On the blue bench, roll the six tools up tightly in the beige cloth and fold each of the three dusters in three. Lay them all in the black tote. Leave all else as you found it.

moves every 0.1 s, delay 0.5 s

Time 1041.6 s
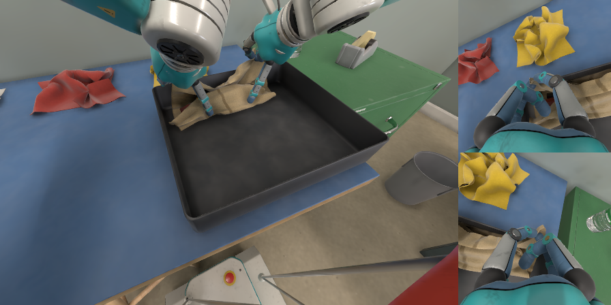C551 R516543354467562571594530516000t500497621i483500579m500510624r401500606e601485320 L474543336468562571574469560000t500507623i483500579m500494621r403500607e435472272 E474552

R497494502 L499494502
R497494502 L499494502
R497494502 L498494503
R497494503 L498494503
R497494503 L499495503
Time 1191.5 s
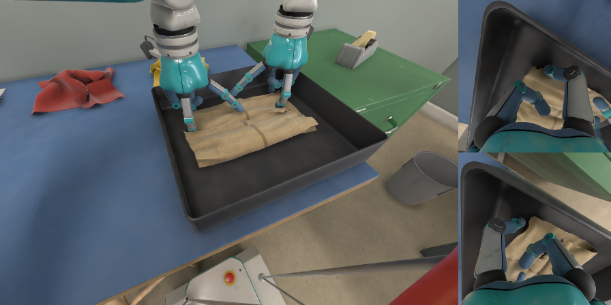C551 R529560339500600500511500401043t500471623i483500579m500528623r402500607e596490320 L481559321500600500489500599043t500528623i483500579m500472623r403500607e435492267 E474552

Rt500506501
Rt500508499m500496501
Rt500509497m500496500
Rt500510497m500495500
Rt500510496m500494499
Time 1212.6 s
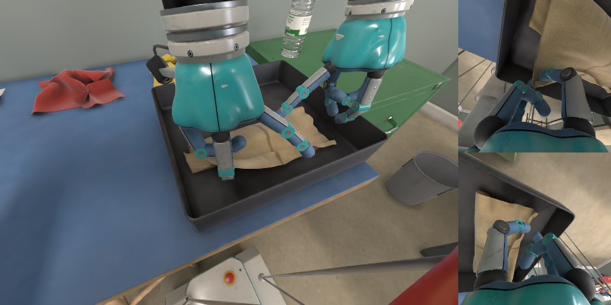C551 R545545304509598480505480402007t500482619i483500579m500503620r402500607e611481315 L499544280509597479494521598007t500518619i483500579m500497620r403500607e427497264 E474552

hold
hold
hold
hold
hold
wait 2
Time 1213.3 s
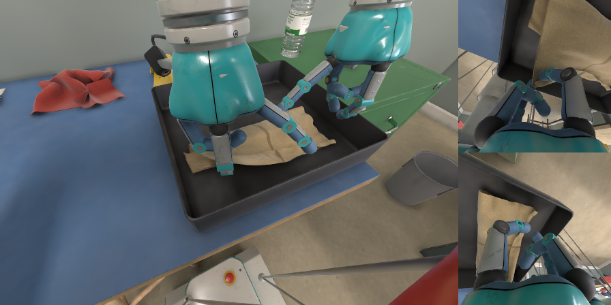C551 R545544304509598480505480402007t500482619i483500579m500503620r402500607e611480315 L499543280509598480495521598007t500518619i483500579m500497620r403500607e427496264 E474552

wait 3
Lm500496501
hold
Lm500496500
Lm500496500
Lm500496500
Lm500496500
Lm500496500
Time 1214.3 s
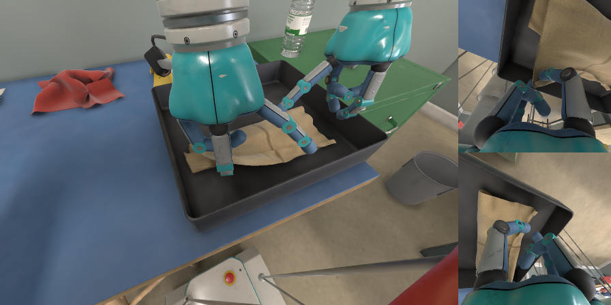C551 R545544304509598480505480402007t500482619i483500579m500503620r402500607e611480315 L499543280509598480495521598009t500518619i483500579m500495621r403500607e427496264 E474552

Lm500496500
Lm500496500
Lm500495501
Lm500495501
Lm500494501
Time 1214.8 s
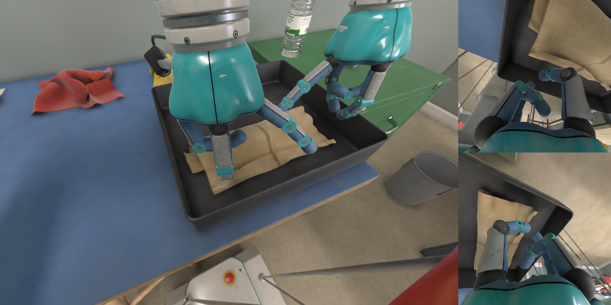C551 R545544304509598480505480402007t500482619i483500579m500503620r402500607e611480315 L499543280509598480495521598014t500518619i483500579m500490620r403500607e427496264 E474552

Lm500494501
Lm500494501
Lm500494501
Lm500494501
Lt500501501m500494501
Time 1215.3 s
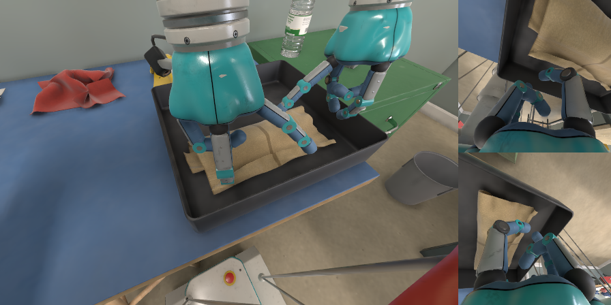C551 R545544304509598480505480402007t500482619i483500579m500503620r402500607e611480315 L499543280509598480495521598021t500518619i483500579m500484621r403500607e427496264 E474552

Rt500494502i507500515m500510502r521500513 Lt500509503i507500515m500490501r520500513
R499498501501502500500t500482503i541500541m500536503r559500516 L500498501501501500500t500522504i541500541m500483501r555500516
R498498503502503500500t500475503i557500541m500543503r548500514 L499498503502502501500t500529503i566500541m500477500r544500514
R496498505503504500500t500471502i564500528m500543501r523500504 L498498506503504501500t500528501i562500528m500477500r524500504
R495497506504506501500i545500509 L497498508503505501500i544500508
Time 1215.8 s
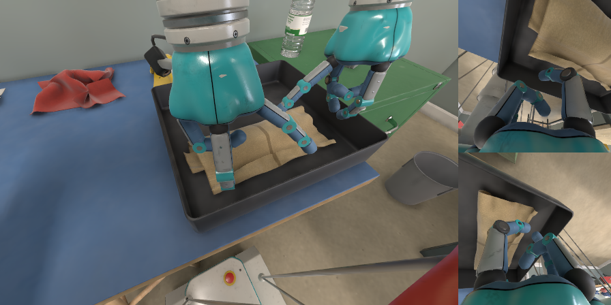C551 R545544304509598480505480402007t500482619i483500579m500503620r402500607e611480315 L499543280509598480495521598029t500518619i483500579m500475623r403500607e427496264 E474552

R495497507504506501500t500488500i525500501 L497497509503506501500
R495497507503506501500t500495500 L497497509504506501500
R495498506503506501500m500502500 L497498509504505500500
R494498506504506500500 L497498510503505500500
R493498506504506500500 L499498510503506501500
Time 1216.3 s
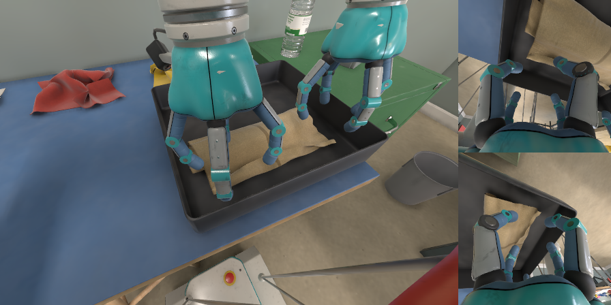C551 R543544306507598484499484401086t500450623i544500624m500549624r448500623e610480316 L498543283507598483500517599090t500552623i546500624m500449624r447500623e428495265 E474552

R493499505503506501500 L500499509504506501500
R493500505503506501500 L501500509504506501500
R492500504503506501500 L501500509503506501500
R491501502503505501500 L502500509503506501500
R491501502503505501500 L503501509503505501500
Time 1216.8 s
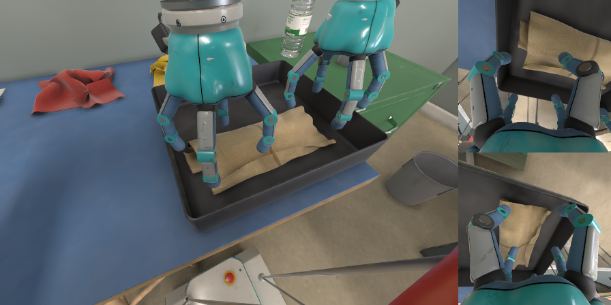C551 R540543310505599490488490401096t500445623i554500623m500555623r446500623e609481317 L496542289505599488511511599095t500555623i554500623m500446623r446500623e428492266 E474552

R492501502503505501500 L503502509502505501500
R492501502502505501500 L503502509502505501500
R491502502502505501500 L504501508503505500500
R491502502502505501500 L504501508503505500500
R492501501502504500500 L503502508502505501500
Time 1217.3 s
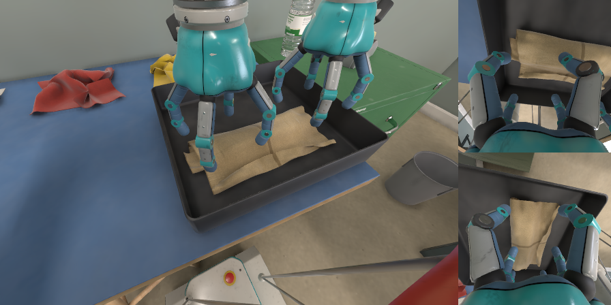C551 R535544313502600495477495403096t500445623i554500623m500555623r446500623e605483318 L497543294502600494522505597095t500555623i554500623m500446623r446500623e431489267 E474552

R493501501502504500500 L503501507502504501500
R495501501502503501500 L503500505502503500500
R497500500501502501500 L502500503501502500500
R498499499 L501500502
hold
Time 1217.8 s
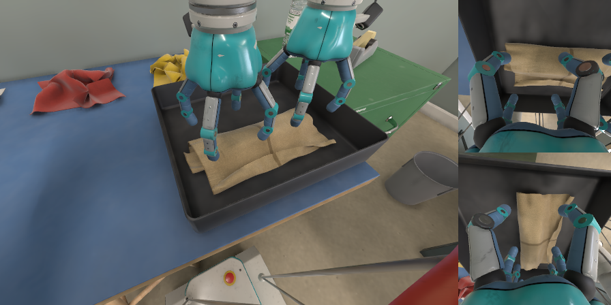C551 R530546314501600498469499405096t500445623i554500623m500555623r446500623e601486319 L499545300500600498531502595095t500555623i554500623m500446623r446500623e434488268 E474552

hold
hold
R500501499t500498500i503500500m500502500r497500500 L500501499t500503500i504500500m500497499r497500500
R500504499 L500503500
R500506499t500498500 L501506501i503500500m500497500r497500500
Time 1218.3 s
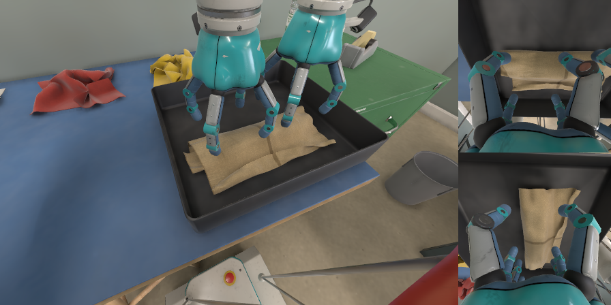C551 R528546315500600500465500406096t500445623i554500623m500555623r446500623e600487320 L500546302500600500534500594095t500555623i554500623m500446623r446500623e436488269 E474552

R500508499 L501508501
R499509499 L501508501
R499508499 L502508501500501500500
R500508500 L501509500
R500509499 L501509500
R500509499 L501509500
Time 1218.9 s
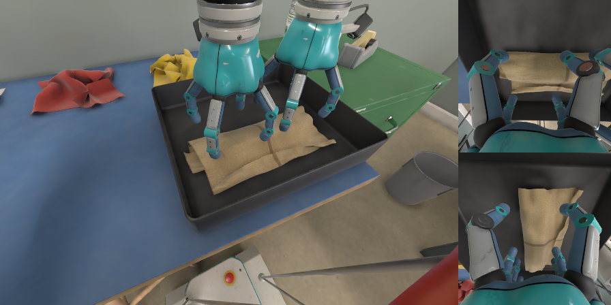C551 R528549315500600500465500406100t500443623i557500623m500556623r443500623e600489319 L500549302500600500534500594102t500557623i558500623m500442623r443500623e437489268 E474552

R500509499 L500508499
R500508500 L500508499
R500506500 L500507499
R500505499 L500505499
R501503499 L500503500
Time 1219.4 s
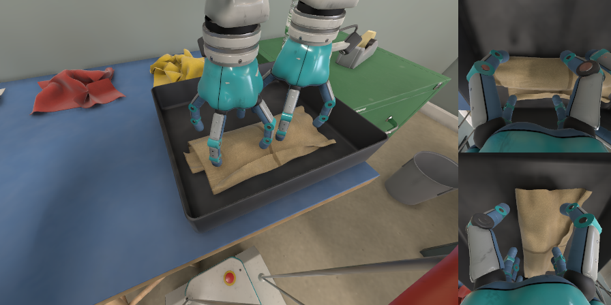C551 R528555315500600500466500406100t500443623i557500623m500556623r443500623e599492319 L500555303500600499535501594102t500557623i558500623m500442623r443500623e438491267 E474552

R501501499 L501501500
hold
R500499500500501500500
hold
hold
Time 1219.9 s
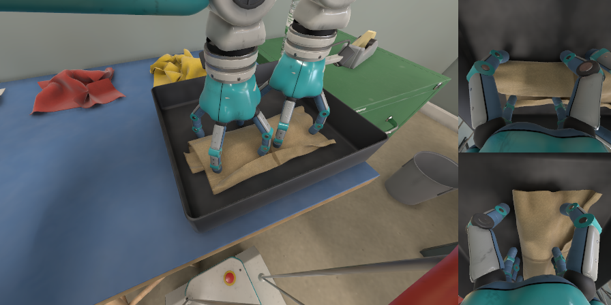C551 R528559315500600500466500406100t500443623i557500623m500556623r443500623e599494318 L500558303500600499535501594102t500557623i558500623m500442623r443500623e439493267 E474552

hold
hold
hold
hold
hold
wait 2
